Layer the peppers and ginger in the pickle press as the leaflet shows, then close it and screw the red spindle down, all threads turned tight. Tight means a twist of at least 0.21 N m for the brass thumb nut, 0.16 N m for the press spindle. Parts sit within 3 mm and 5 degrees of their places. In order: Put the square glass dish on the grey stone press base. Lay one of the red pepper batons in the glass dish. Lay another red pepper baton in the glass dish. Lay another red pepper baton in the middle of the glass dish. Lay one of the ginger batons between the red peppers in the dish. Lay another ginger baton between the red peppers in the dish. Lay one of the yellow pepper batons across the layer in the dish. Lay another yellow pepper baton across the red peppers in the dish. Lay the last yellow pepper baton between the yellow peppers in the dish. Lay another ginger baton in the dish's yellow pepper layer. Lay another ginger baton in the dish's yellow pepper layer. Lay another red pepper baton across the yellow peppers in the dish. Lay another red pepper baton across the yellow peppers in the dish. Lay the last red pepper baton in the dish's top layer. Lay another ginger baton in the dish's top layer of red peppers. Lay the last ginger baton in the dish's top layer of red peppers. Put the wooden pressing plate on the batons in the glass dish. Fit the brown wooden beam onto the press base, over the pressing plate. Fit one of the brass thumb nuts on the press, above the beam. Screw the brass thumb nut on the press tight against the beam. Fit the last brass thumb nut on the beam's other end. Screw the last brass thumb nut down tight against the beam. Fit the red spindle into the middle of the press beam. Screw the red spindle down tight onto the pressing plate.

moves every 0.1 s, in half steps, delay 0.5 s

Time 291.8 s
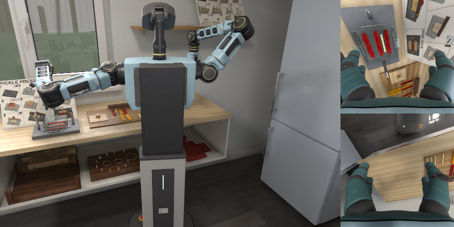C522 R535585617500600500400500491112t519434631i519566631m481566631r481434631e589516564 L328618586490595530473468591112t518580622i519420622m481420622r481580622e369583505

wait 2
L501500497
L501510497
L501526497
L501554497e508514493
L501580497
L504600499
L504606499
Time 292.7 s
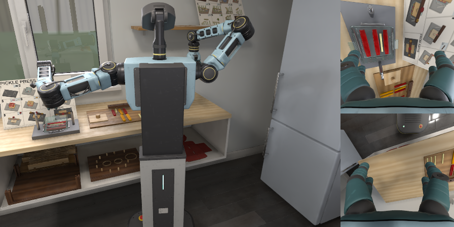C522 R535585617500600500400500491112t519434631i519566631m481566631r481434631e589516564 L327618587487594531465466587112t518580622i519420622m481420622r481580622e370583504

L503598497e507512496
L503584497e506514498
L503564497
L503546497
L503532497
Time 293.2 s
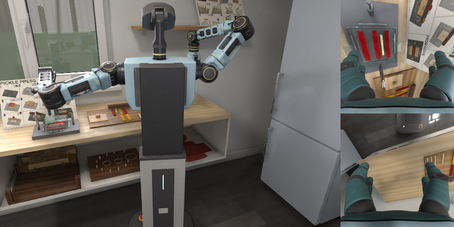C522 R535585617500600500400500491112t519434631i519566631m481566631r481434631e589516564 L327630587487594531465466587112t518580622i519420622m481420622r481580622e371585502

L502522499
hold
L502506499
L500504500
L499504503i500501500
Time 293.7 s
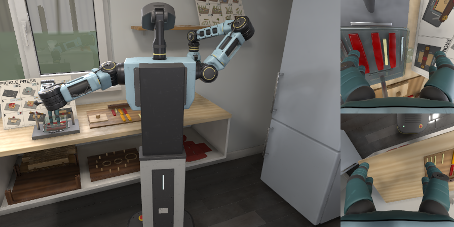C522 R535585617500600500400500491112t519434631i519566631m481566631r481434631e589516564 L327645587487594531465466587112t518580622i519420622m481420622r481580622e372586503

hold
L499500503
L500492500
L500478500i500502501m500502501
L500456500
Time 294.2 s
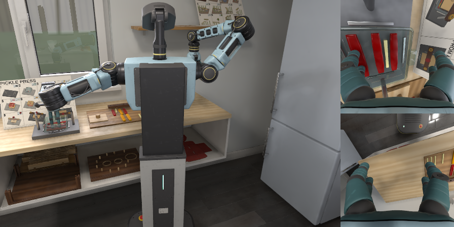C522 R535585617500600500400500491112t519434631i519566631m481566631r481434631e589516564 L327647587487594531465467588112t518580622i519419622m481420622r481580622e371586503

L502432499i500501501m500501501e502498495
L501400497e501494496
L503378497500500500500i500499500e496492501
L505374490492500496500e489482510
L509388482483500493500t500493505i500505504m500506504r500495504e480474522
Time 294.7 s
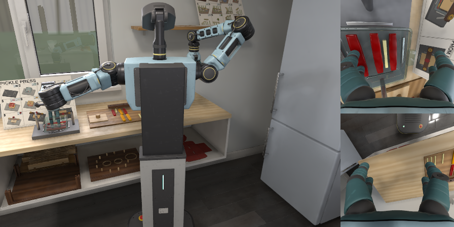C522 R535585617500600500400500491112t519434631i519566631m481566631r481434631e589516564 L327646587487594531465466588112t518580622i519420622m481420622r481580622e371586503

L514426468466500486500t500487508i500512508m500513508r500488508e472466535
L519466457451500481500t500487508i500513508e468460543
L519492457449500481500t500487505i500513506m500512506r500487506e472466541
L517504464458500483500t500487502i500513503m500512503r500487503
L511504475471500489500t500489500i500512501m500511501r500488501
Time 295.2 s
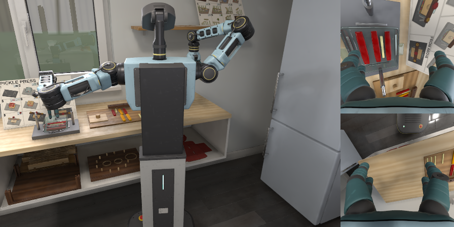C522 R535585617500600500400500491112t519434631i519566631m481566631r481434631e589516564 L327627587487594530465467588112t518580622i519420622m481420623r481580622e370583504

Lt500488500i500513500m500513500r500487500
Lt500488500i500512500m500511500r500488500
Lt500488500i500512500m500511500r500488500
Lt500488500i500512500m500512500r500488500
Lt500488500i500512500m500511500r500488500
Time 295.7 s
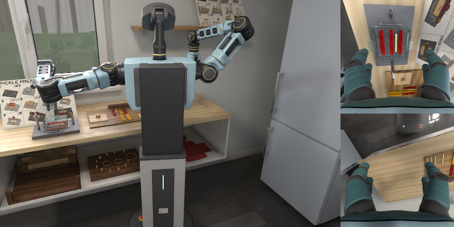C522 R535585617500600500400500491112t519434631i519566631m481566631r481434631e589517564 L330621580496600507463492593111t518562631i519435631m481435631r481565631e366579509

Lt500489500i500512500m500511500r500488500
Lt500495500i500511500m500511500r500489500
Lt500496500i500505500m500504500r500495500
Li500504500m500505500r500495500
Lt500497500i500503500
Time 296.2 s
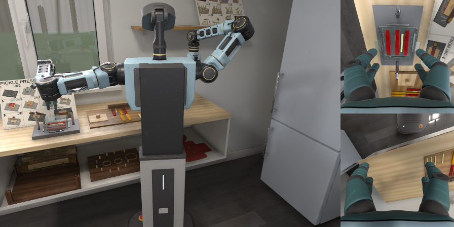C522 R535585617500600500400500491112t519434631i519566631m481566631r481434631e589517564 L330622578499600499463500593075t519544631i519453631m481452631r481547631e365577511

Lt500491498i500513498m500513498r500487498
L504498499t500499500i500501500m500502500r500499500
L513498502t500505500i500496500m500497500r500504500
L529498509501500502500t500515501i500485501m500486501r500515501
L560498520499500504500t500517500i500482500m500483500r500518500
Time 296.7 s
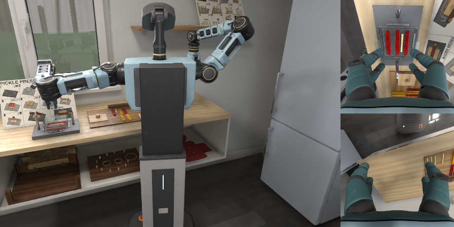C522 R535585617500600500400500491112t519434631i519566631m481566631r481434631e589517564 L330622578499600499463500593052t519534631i519465631m481464631r481535631e365577511

L589498533t500513500m500486500
L618498542498500507500r500509500e497502510
L638498550498500507500t500503500e492498520
L648498555498500507500i500498500e486496534
L653498557498500505500
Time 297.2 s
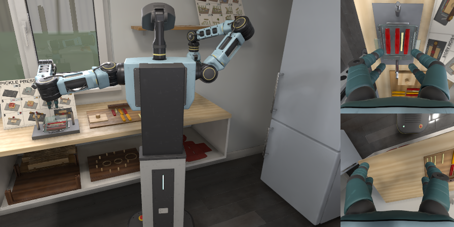C522 R534585617500600500400500491112t519434631i519566631m481566631r481434631e589517564 L334622580498600499463500593065t519541631i519460631m481460632r481540631e365577511

L655498557498500505500
L657500556498502505500
L657502556498502505500
L657506556498500505500
L655514557498500505500
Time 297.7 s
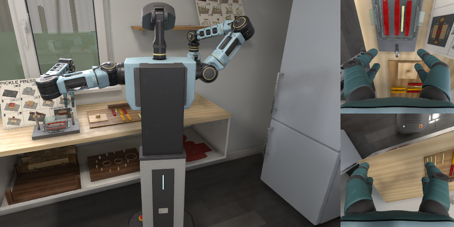C522 R535585617500600500400500491112t519434631i519566631m481566631r481434631e589516564 L357621589493600498463499593081t518549631i519451631m481451631r481549631e364576515

L655520557498500507500
L655526557498500507500e521450671
L655530557498500505500
L653532557498500505500
L652532556498500505500
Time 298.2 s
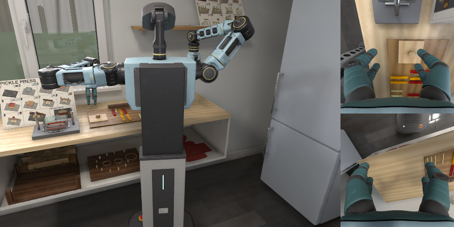C522 R535585617500600500400500491112t519434631i519566631m481566631r481434631e589516564 L386622601488599496463499593081t518549631i519451631m481451631r481549631e359569534

L654532555498500507500
L654532555498500507500e613488656
L652538556e627498642
L645548552499502504500
L618566542499502504500
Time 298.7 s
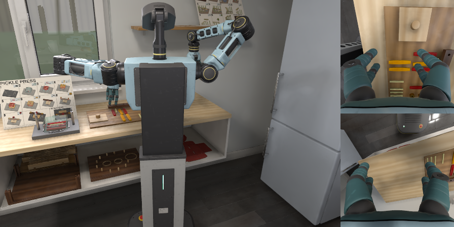C522 R535585617500600500400500491112t519434631i519566631m481566631r481434631e589516564 L414628612483598493463500593081t518549631i519451631m481451631r481549631e366561567

L584584528
L548582515
L523570507
L509544501
L502524499
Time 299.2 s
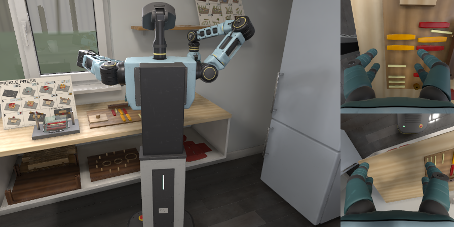C522 R535585617500600500400500491112t519434631i519566631m481566631r481434631e589516564 L441636622477597491464500593081t518549631i519451631m481451631r481549631e388560593

hold
hold
hold
L499500498
hold
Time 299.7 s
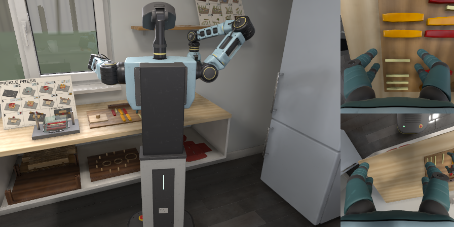C522 R535585617500600500400500491112t519434631i519566631m481566631r481434631e589516564 L447647624477597491464500593081t518549631i519451631m481451631r481549631e395567598

hold
L499500496
L497500497
hold
hold
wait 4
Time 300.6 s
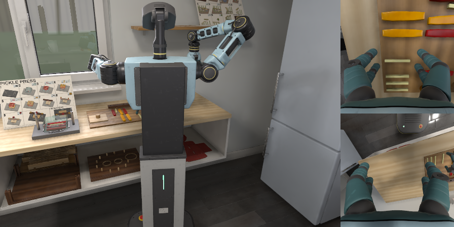C522 R535585617500600500400500491112t519434631i519566631m481566631r481434631e589516564 L447648624477597492464499593081t518549631i519451631m481451631r481549631e395567598

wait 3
L499508498
L499518498500498500500
L499534498
L499542498
L499542498
L499536498
L499524496
hold
hold
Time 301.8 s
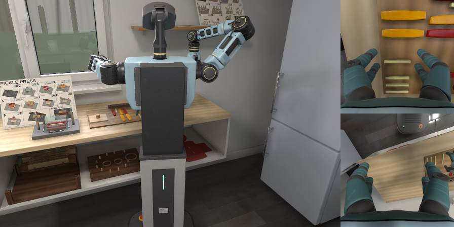C522 R535585617500600500400500491112t519434631i519566631m481566631r481434631e589516564 L447650624477597491463500593081t518549631i519451631m481451631r481549631e395568598

L499502498t500495500i500505500m500504500r500496500
L499502498499500498500
Lt500496500m500504500
L499500498t500497500i500506500m500505500r500494500
Lt500490500i500515500m500515500r500483500
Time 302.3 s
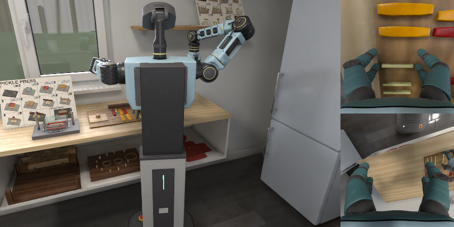C522 R535585617500600500400500491112t519434631i519566631m481566631r481434631e589516564 L447657624477597491463500593081t518549631i519451631m481451631r481549631e397571599

Lt500485499i500523498m500524498r500474499
Lt500502500i500497500m500501500r500497500
hold
Lr500501500
Li500492500
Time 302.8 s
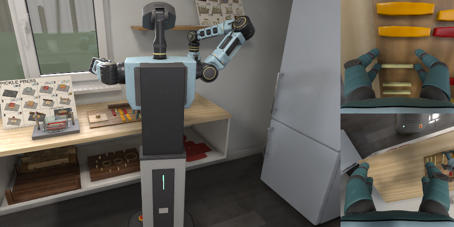C522 R535585617500600500400500491112t519434631i519566631m481566631r481434631e589516564 L447657624478597492463500593070t519544631i519457631m481455631r481548631e396571599

hold
L499500498m500502500
L499488498
L499472498m500503500
L499442498
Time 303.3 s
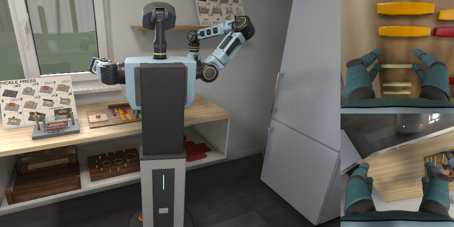C522 R535585617500600500400500491112t519434631i519566631m481566631r481434631e589516564 L447657624478597492463500593067t519543631i519459631m481454631r481544631e396571599

L495416498
L482396491500506500500
L462392481500514500500m500503499
L428408468500528500500
L396426455498540501500e408456424
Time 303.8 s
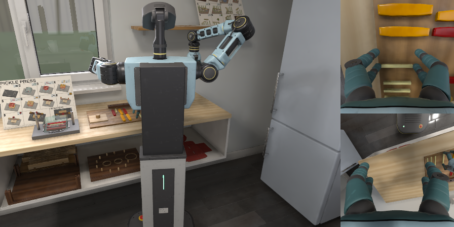C522 R535585617500600500400500491112t519434631i519566631m481566631r481434631e589516564 L447654624478597491463500593071t519544631i519456631m481455631r481545631e396570598

L371444445499550503500r500498500
L359456441499554503500m500502500
L354460438499556503500m500502501r500497500
L354462438499556503500
L356464437499556503500
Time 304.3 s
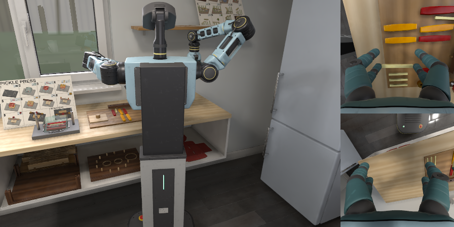C522 R535585617500600500400500491112t519434631i519566631m481566631r481434631e589516564 L438636621478597495474499596071t519544631i519456631m481456630r481546631e385561591

L355466436499556503500r500497500
L355466436499556503500
L355468436499558503500
L353474436499558503500r500496501e507578305
L353482434499558503500e529576321
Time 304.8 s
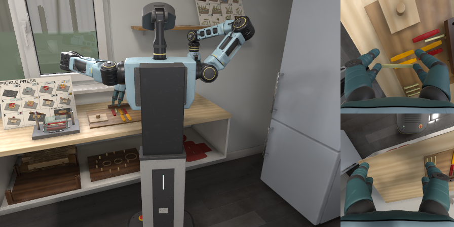C522 R535585617500600500400500491112t519434631i519566631m481566631r481434631e589516564 L411628611477597503509499600071t519544631i519456631m481456631r481545631e364560564

L351490435499558503500e545574335
L351496435499558503500e554560361
L348498434499558504500r500497500e557550383
L348500434499558504500e552534406
L348500434499558504500m500503501e545526427
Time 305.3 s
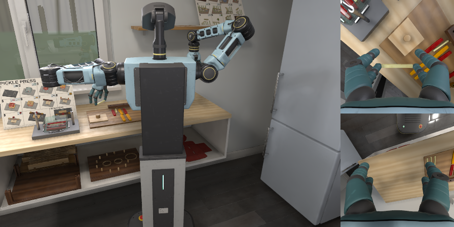C522 R535585617500600500400500491112t519434631i519566631m481566631r481434631e589516564 L384622600480597512545499589071t519544631i519456631m481455631r481545631e360573526

L350500433499558503500r500497499e533512448
L358500437501554502500e521506469
L370500441501550502500m500504500e511502483
L395500454501540504500e504502494
L425498467501528504500
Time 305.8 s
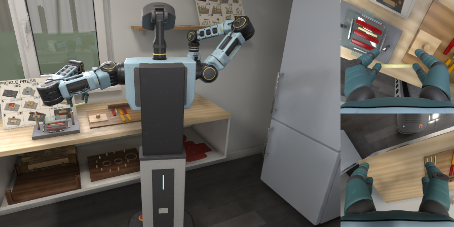C522 R535585617500600500400500491112t519434631i519566631m481566631r481434631e589516564 L356621589485597518575499566071t519544631i519456631m481455631r481544632e370582504

L455498480
L479498488499508503500r500496500
hold
hold
hold
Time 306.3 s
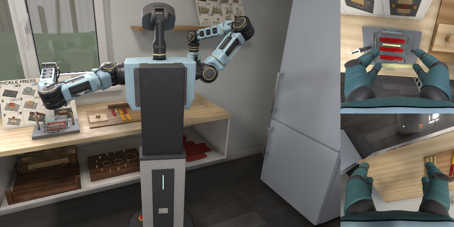C522 R535585617500600500400500491112t519434631i519566631m481566631r481434631e589517564 L335622579491597522591499542071t519544631i519456631m481456632r481544631e372583500

hold
Lm500504499r500496501
hold
L504498499
hold
hold
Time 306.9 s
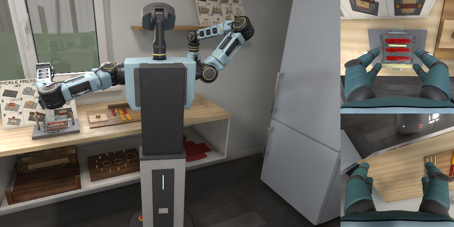C522 R535585617500600500400500491112t519434631i519566631m481566631r481434631e589517564 L330622578491597522593500537071t519544631i519456631m481456631r481544631e372583500

hold
hold
L502498499
Lm500503501
Lr500495500
hold
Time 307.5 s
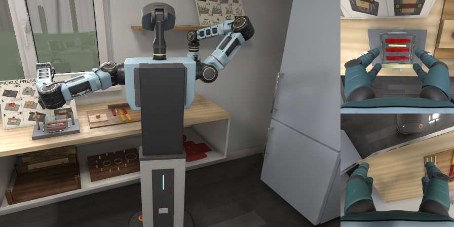C522 R535585617500600500400500491112t519434631i519566631m481566631r481434631e589517564 L331622578491597522593500537071t519544631i519456631m481456630r481545631e372583500

hold
L504508499m500504500
L504522499
L504550499503502501500m500505500
L504576499503504501500e510514492
L501600497e511520494
L501612497e508518497
L501610497e504516501
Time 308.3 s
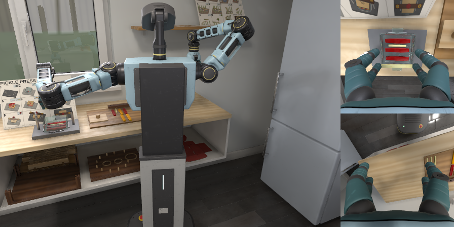C522 R535585617500600500400500491112t519434631i519566631m481566631r481434631e589517564 L331622578491597522593500537071t519544631i519456631m481455631r481544631e372583500

L503596497r500496499e503512501
L503574497e501510504
L503554497
L503532497m500505500
hold
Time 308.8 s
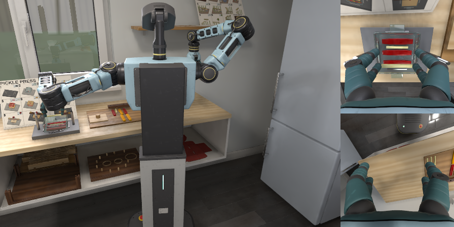C522 R535585617500600500400500491112t519434631i519566631m481566631r481434631e589516564 L331636578492597523593500536071t519544631i519456631m481455631r481544631e373585499

Lr500497501
hold
hold
Lt500504500i500496500m500501501r500500501
Lm500500501r500501501
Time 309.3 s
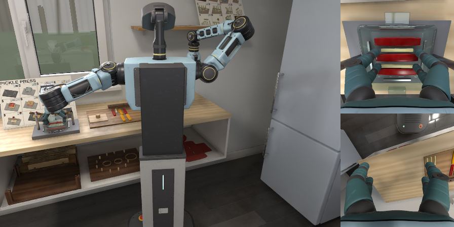C522 R535585617500600500400500491112t519434631i519566631m481566631r481434631e589516564 L331650578491597523593500535071t519544631i519456631m481456631r481544630e374586500

Lm500499501
Lm500499500r500501500
L502494499
L502486499m500499499r500502499
L502470499m500498499
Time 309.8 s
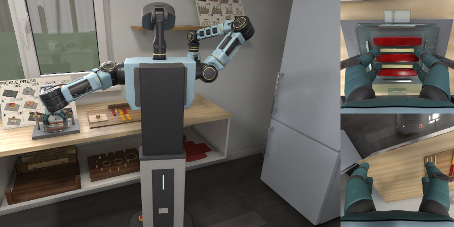C522 R535585617500600500400500491112t519434631i519566631m481566631r481434631e589516564 L331651578491597523593500535074t519545631i519455631m481456631r481545631e374586500

L502452499r500502499
L502430499490500497500e489486510
L500404500473500490500m500499500e465468540
L501386502461500486500t500490500i500510500m500511500r500489500e452462563
L499380504461500484500t500488500i500511500m500513500r500487500
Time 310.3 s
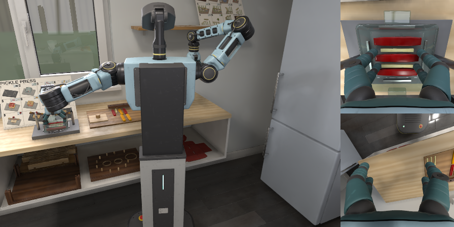C522 R535585617500600500400500491112t519434631i519566631m481566631r481434631e589516564 L331650578491597523593500535079t518548631i519452631m481454631r481546631e374586499

L501390504468500488500t500489500i500511500r500487500
L503412503t500488500i500511500m500512500r500488500
L504438499t500488500i500512500m500512500r500488500
Lt500488500i500512500m500512500r500488500
Lt500494500i500512500m500510500r500490500
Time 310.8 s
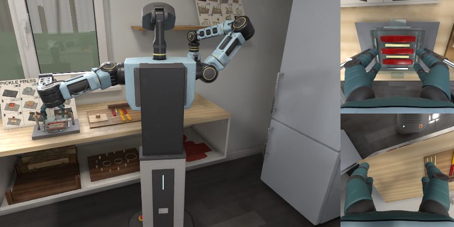C522 R535585617500600500400500491112t519434631i519566631m481566631r481434631e589516564 L331633578497600509593500536066t519541631i519458631m481460631r481541631e369581505

Lt500494500i500506500m500505500r500495500
Lt500499500m500501500r500499500
Lt500493498i500509497m500509498r500492498
Lt500498500i500503500m500502500r500498500
Lt500494499i500509498m500509498r500492498
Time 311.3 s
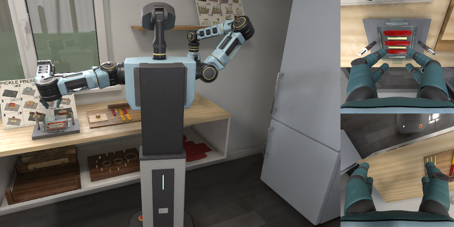C522 R535585617500600500400500491112t519434631i519566631m481566631r481434631e589516564 L331622578500600501593500536037t519525631i519472632m481474631r481526631e366578510

Lt500501501i500498501m500498501r500502501
Lr500502501
hold
hold
L514498504t500501500
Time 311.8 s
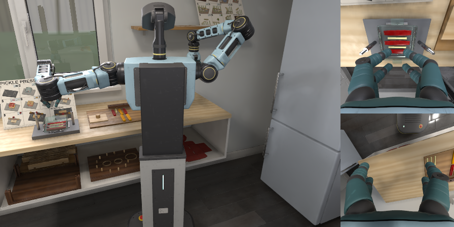C522 R535585617500600500400500491112t519434631i519566631m481566631r481434631e589516564 L331622578500600501593500536022t519520631i519481630m481481630r481519630e365577510

L531498510
L563498525e499508504
L593498538
L621498550
L638498556
